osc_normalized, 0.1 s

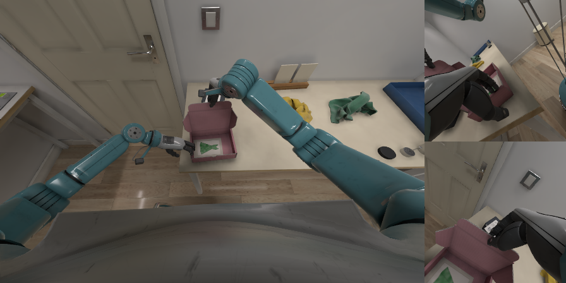R 514 -17 226, 4 21 -98, 100 8 5, 0, tips 15 42 124, 22 53 126, 4 54 124. L 382 110 57, 2 -22 -98, -8 97 -22, 50, tips 15 -14 124, 21 -79 126, 4 -79 124. Base. Camera 109 -3 627, 50 -2 -86, -4 -100 0

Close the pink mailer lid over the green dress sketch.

[-0.012, 0.002, -0.012, 0.017, -0.162, -0.001, 1.00, 0.000, 0.000, 0.000, 0.000, 0.000, 0.000, 0.000, 0.000, 0.000, -0.004, 0.001, -0.006, 0.000, 0.000, 0.000, -0.04, 0.000, 0.000, 0.000, 0.000, 0.000, 0.000, 0.000, 0.000, 0.000, 0.000, 0.000, 0.000]
